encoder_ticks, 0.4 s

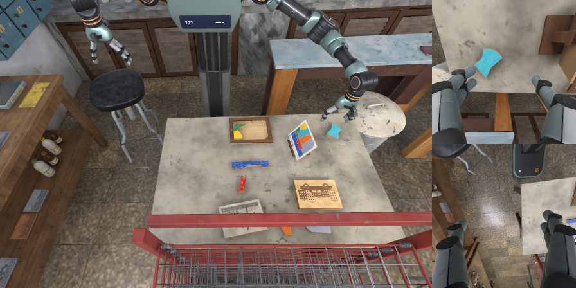R joints 2 124 127 -60 72 122, 368 -363 426, 0 0 -100, 0 100 0, 126, tips 0 -75 146, 12 74 147, -12 74 147. L joints 5 61 70 63 -88 78, 395 625 131, -5 -6 -100, 10 -99 5, 97, tips 0 58 146, 12 -56 147, -12 -56 147. Torso joints 933. Base. Camera 1126 145 968, -55 -8 -83, -7 100 -5
2074,3462,3496,1364,2866,3433,126,0,-75,146,12,74,147,-12,74,147,2106,2738,2840,2764,1042,2933,97,0,58,146,12,-56,147,-12,-56,147,933,0,0,2048

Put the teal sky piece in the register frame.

2074,3462,3496,1363,2867,3433,126,0,-75,146,12,74,147,-12,74,147,2110,2687,2711,2709,1153,3184,97,0,58,145,12,-57,147,-12,-57,146,933,0,0,2048
